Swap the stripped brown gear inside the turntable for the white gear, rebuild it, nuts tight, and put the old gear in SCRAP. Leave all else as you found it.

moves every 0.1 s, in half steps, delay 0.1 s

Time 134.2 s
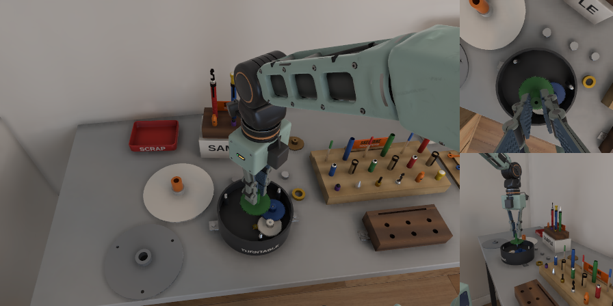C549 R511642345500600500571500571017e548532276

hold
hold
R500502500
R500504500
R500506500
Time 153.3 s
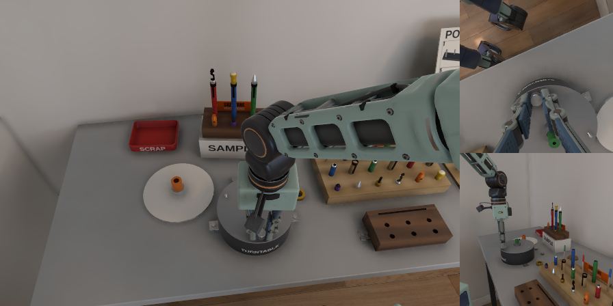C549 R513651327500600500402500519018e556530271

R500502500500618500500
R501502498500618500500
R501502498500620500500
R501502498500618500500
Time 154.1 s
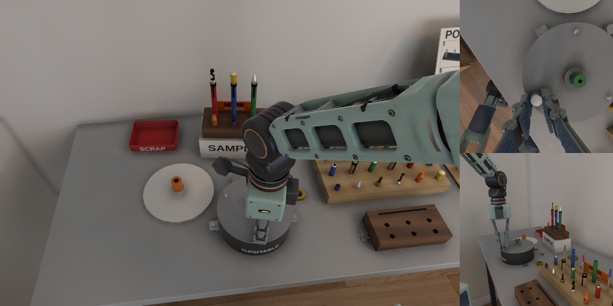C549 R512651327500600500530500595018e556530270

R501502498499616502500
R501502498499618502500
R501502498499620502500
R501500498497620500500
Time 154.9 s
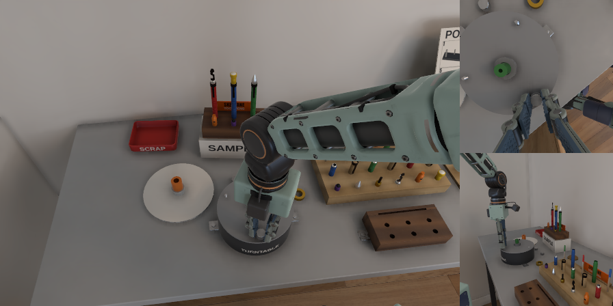C549 R513651328500600500587500450018e556531271

R500496497499618502500
R500494497499620502500
R500494497500620500500
R500492497500612500500
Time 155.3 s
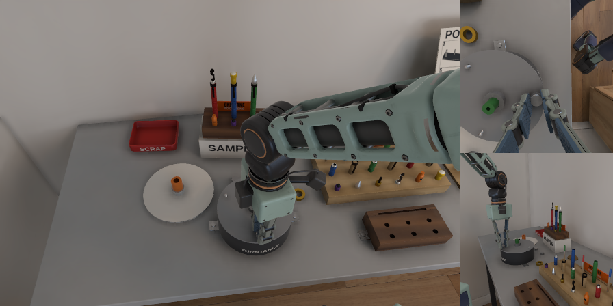C549 R513651327500600500516500401018e556531271

R498492499499570502500
R498492499500526500500
hold
hold
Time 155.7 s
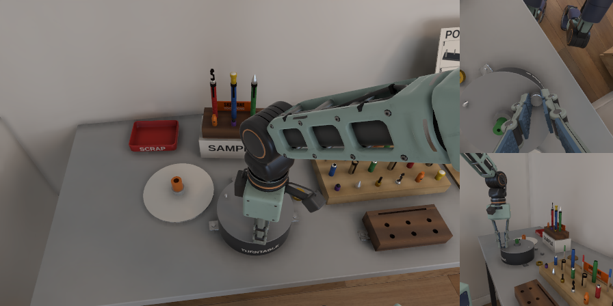C549 R513651327501600500473500404018e556531271

R501500498500500500500
hold
hold
hold
R500500500500500500500
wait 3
R500500500500498500510
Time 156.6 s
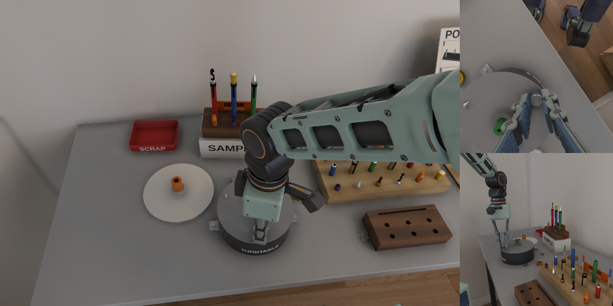C549 R513651327501600500473500404018e556531271

R500496500500494500509
R500494500500484500500
R498494499502444501500
R498498499500404500500
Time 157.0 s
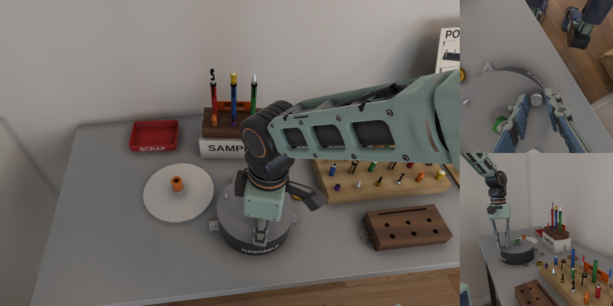C549 R513651327501600500478500402028e556530270

R500500500500386500500
R499502502500382500500
R500500500500384500500
R500500500500382500500
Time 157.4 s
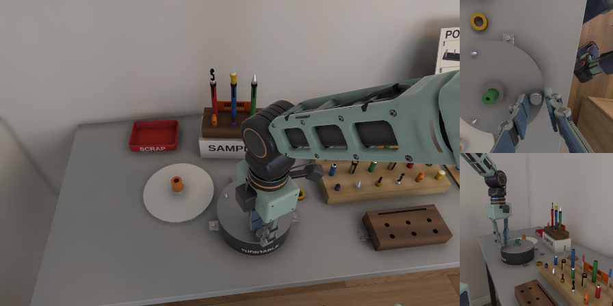C549 R513651327500600500555500416028e556530270

R500500500500382500500
R500502500501382498500
R500502500501384498500
R500500500500384500500
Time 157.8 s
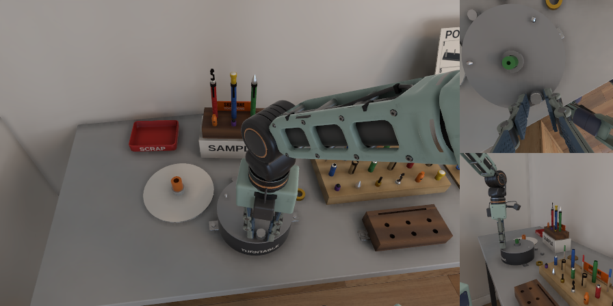C549 R513651327500600500600500490028e556530270

R502500501500382500500
R500500500500384500500
R500502500501382498500
R500502500501384498500
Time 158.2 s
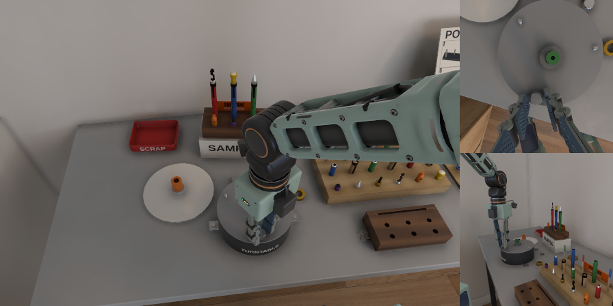C549 R513651327499600500571500571028e557530270

R501500498500384500500
R500500500500382500500
R500500500501384498500
R500500500501382498500
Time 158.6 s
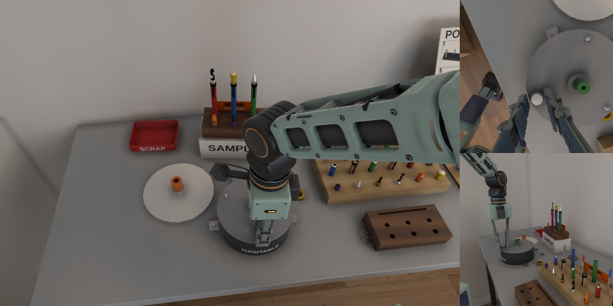C549 R513651327500600500479500598028e556530270

R500500500500382500500
R500502500500384500500
R500502500501384498500
R500500500501390498487
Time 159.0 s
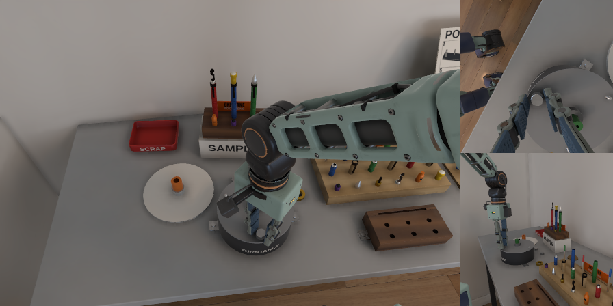C549 R513651327500600500417500555028e556530271

R500500500500430500500
hold
hold
R500500500500508500500
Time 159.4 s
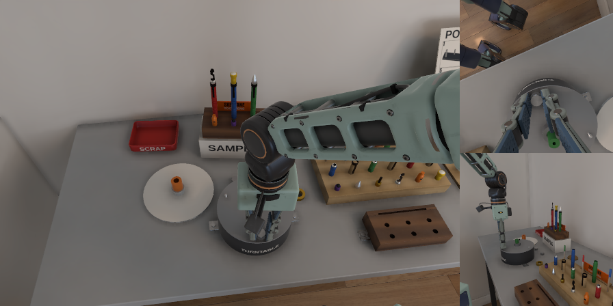C549 R513651327500600500400500505019e556530271

R500500500500550500495
R500500500500594500500
R500500500500616500500
R500500500499620502500
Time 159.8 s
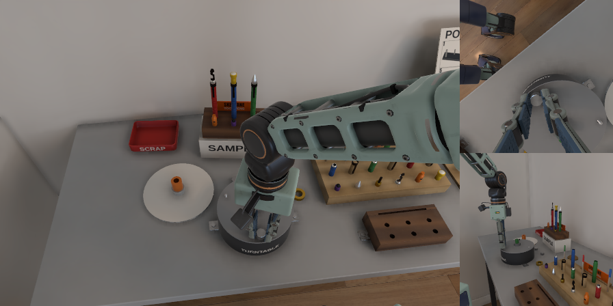C549 R512651327500600500413500550019e556530271

R501500498499620502500
R501500498500618500500
R501500498500616500500
R501500498500618500500
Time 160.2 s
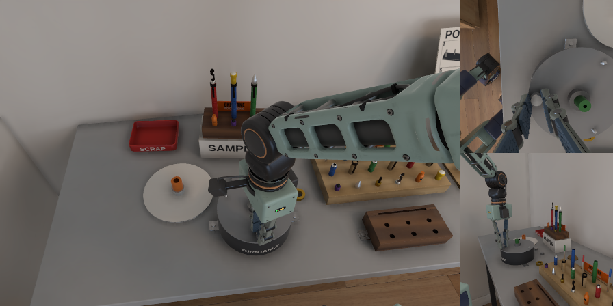C549 R512651327500600500474500597019e556530271

R501500498500620500500
R501500498499618502500
R501500498499618502500
R501500498499618502500
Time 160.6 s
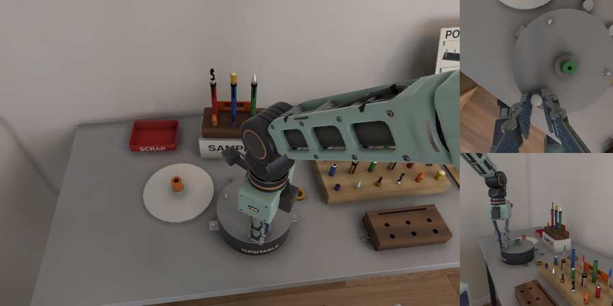C549 R512651328500600501568500574019e556530270

R501500498497620500500
R501500498497618500500
R500500497499618502500
R500500497500618500500
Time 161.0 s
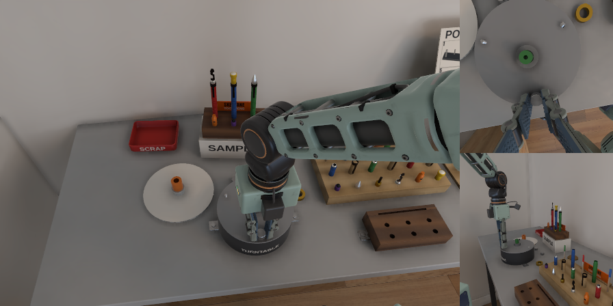C549 R513651328500600500600500504019e556530271

R500500497500616500500
R500500497499620502500
R500500497499620502500
R500500497499618502500
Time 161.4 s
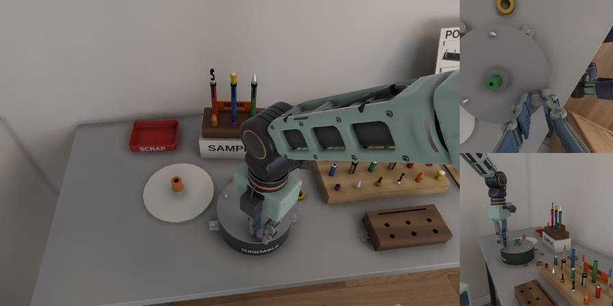C549 R513651327500600500565500424019e556530271

R500500497500618500500
R500500497500610500510
R498500499499566502508
R498500499499510502500
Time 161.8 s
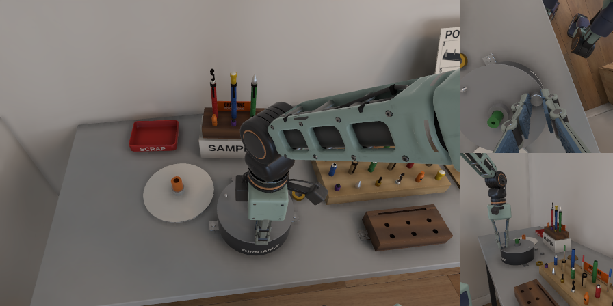C549 R513651327501600500485500401019e556530271

R500500500500450500500
R500500500501404498500
R502500501501384498500
R502500501500382500500
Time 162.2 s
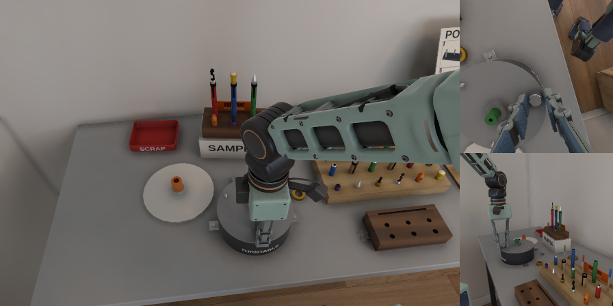C549 R513651327500600500524500403027e556530271

R500500500500384500500
R498500499500380500500
R500500500500382500500
R500500500500384500500
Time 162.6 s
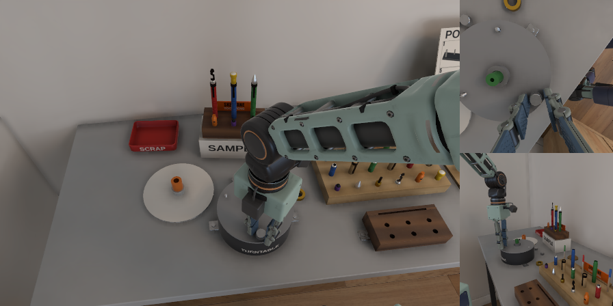C549 R513651327500600500591500457027e556530271

R500500500500382500500
R500500500500384500500
R500500500501382498500
R500500500501382498500
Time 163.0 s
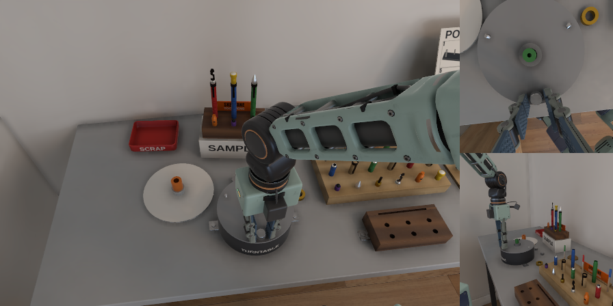C549 R513651327500600500594500533027e556530271

R500500500500382500500
R500500500500384500500
R500500500500384500500
R500500500501382498500
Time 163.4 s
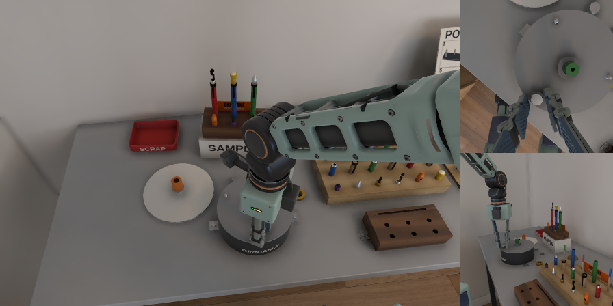C549 R513651327500600500534500594027e556530271

R500500500501382498500
R500500500500382500500
R500500500500382500500
R500500500500382500500
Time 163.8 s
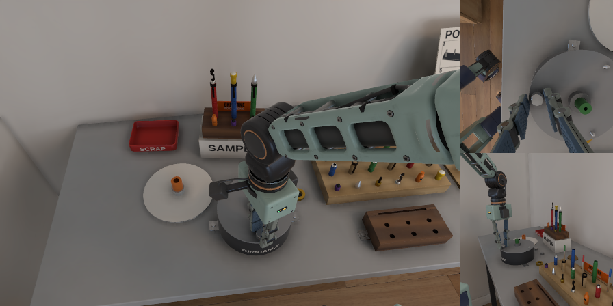C549 R513651327500600500448500586027e556530271

R500500500500382500500
R500500500500392500500
R500500500500432500500
R500500500500476500500
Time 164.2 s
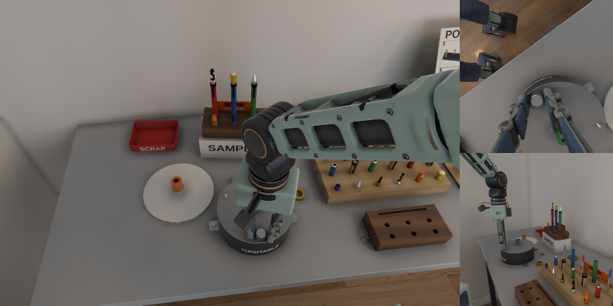C549 R513651327500600499401500510027e556531271

hold
hold
R500500500502500501488
hold
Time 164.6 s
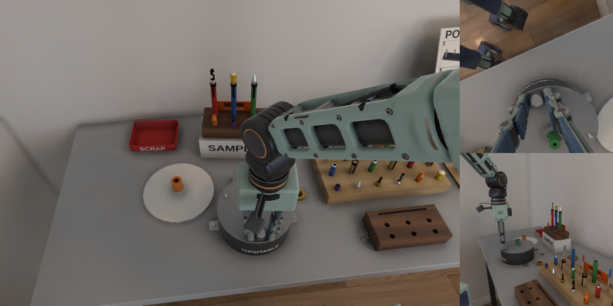C549 R513652327500600499400500506027e556531271

hold
hold
hold
R500500500500500500495
R500500500500508500500
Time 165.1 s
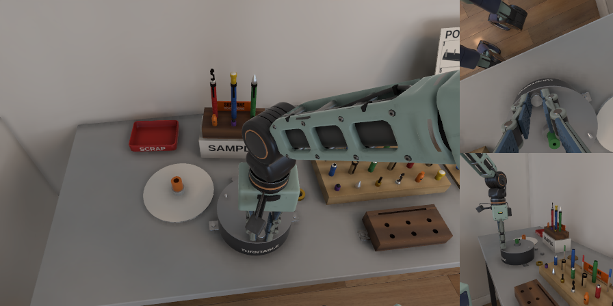C549 R513651327499600500400499506019e556530271

R500500500498550499500
R500500500498594499500
R502500501500614500500
R502500501500616500500
